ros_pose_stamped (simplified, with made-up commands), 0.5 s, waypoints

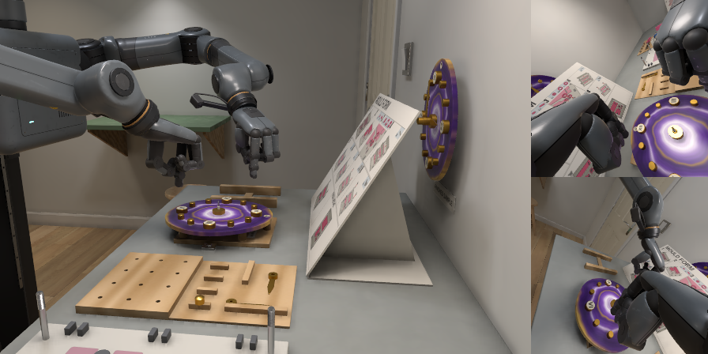R 468 -127 104, 9 11 -99, 59 80 14, 0, tips 23 44 81, 23 47 124, 6 44 75, -13 40 67. L 593 -26 105, 10 -11 -99, -69 71 -15, 0, tips 23 -44 81, 23 -47 124, 6 -44 75, -13 -40 67. Base. Camera 765 -876 313, -17 95 -25, 98 18 0
right_pose: {position: {x: 0.4682, y: -0.1265, z: 0.1045}, orientation: {x: 0.311, y: 0.948, z: 0.066, w: 0.025}}
right_gripper: {position: 0.0000}
right_thumb: {thumb_x: 0.0234, thumb_y: 0.0438, thumb_z: 0.0806}
right_index: {index_x: 0.0235, index_y: 0.0473, index_z: 0.1239}
right_middle: {middle_x: 0.0056, middle_y: 0.0442, middle_z: 0.0747}
right_ring: {ring_x: -0.0131, ring_y: 0.0401, ring_z: 0.0670}
left_pose: {position: {x: 0.5929, y: -0.0260, z: 0.1052}, orientation: {x: -0.374, y: 0.924, z: -0.071, w: 0.026}}
left_gripper: {position: 0.0000}
left_thumb: {thumb_x: 0.0231, thumb_y: -0.0436, thumb_z: 0.0808}
left_index: {index_x: 0.0235, index_y: -0.0471, index_z: 0.1238}
left_middle: {middle_x: 0.0056, middle_y: -0.0438, middle_z: 0.0753}
left_ring: {ring_x: -0.0131, ring_y: -0.0401, ring_z: 0.0671}
base: {forward: 0.0000, left: 0.0000, turn_left: 0.000}

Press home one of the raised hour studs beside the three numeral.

right_pose: {position: {x: 0.4844, y: -0.1406, z: 0.0822}, orientation: {x: 0.352, y: 0.917, z: 0.174, w: 0.069}}
right_thumb: {thumb_x: 0.0232, thumb_y: 0.0437, thumb_z: 0.0808}
right_index: {index_x: 0.0235, index_y: 0.0462, index_z: 0.1238}
right_middle: {middle_x: 0.0056, middle_y: 0.0442, middle_z: 0.0746}
right_ring: {ring_x: -0.0131, ring_y: 0.0399, ring_z: 0.0667}
left_pose: {position: {x: 0.5675, y: -0.0072, z: 0.0794}, orientation: {x: -0.415, y: 0.885, z: -0.194, w: 0.087}}
left_thumb: {thumb_x: 0.0232, thumb_y: -0.0441, thumb_z: 0.0808}
left_index: {index_x: 0.0235, index_y: -0.0463, index_z: 0.1239}
left_middle: {middle_x: 0.0056, middle_y: -0.0438, middle_z: 0.0752}
left_ring: {ring_x: -0.0130, ring_y: -0.0401, ring_z: 0.0673}
